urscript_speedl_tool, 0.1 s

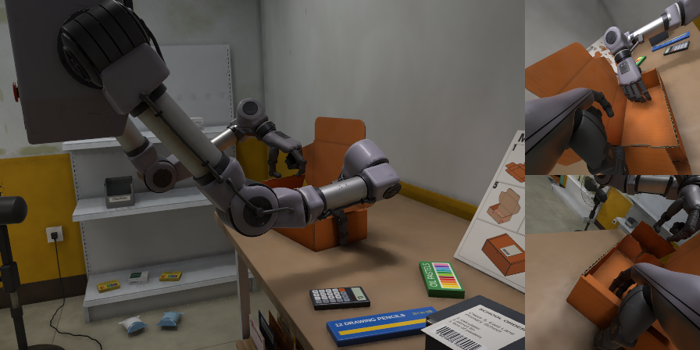R 147 370 1000, 1 100 -2, -55 2 84, 69, tips 15 3 124, 24 87 125, 5 87 125, -14 82 122, -35 82 109. L 65 261 1187, 13 99 -7, -84 15 51, 33, tips 17 -14 111, 24 -79 112, 5 -44 74, -11 -40 66, -27 -38 60. Base. Camera 387, -1 21 98, 100 5 0

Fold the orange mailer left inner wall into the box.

speedl(in_tool([0.000, 0.000, 0.000, 0.00, 0.00, 0.00]), a=5) # right
rq_move(72) # right
set_thumb([0.000, 0.000, 0.000]) # right
set_index([0.000, 0.000, 0.000]) # right
set_middle([0.000, 0.000, 0.000]) # right
set_ring([0.000, 0.000, 0.000]) # right
set_little([0.000, 0.000, 0.000]) # right
speedl(in_tool([0.079, -0.132, 0.034, -0.01, 0.00, 0.10]), a=5) # left
rq_move(171) # left
set_thumb([0.000, 0.000, 0.000]) # left
set_index([0.000, 0.000, 0.000]) # left
set_middle([0.000, 0.000, 0.000]) # left
set_ring([0.000, 0.000, 0.000]) # left
set_little([0.000, 0.000, 0.000]) # left
set_base([0.000, 0.000, 0.00])
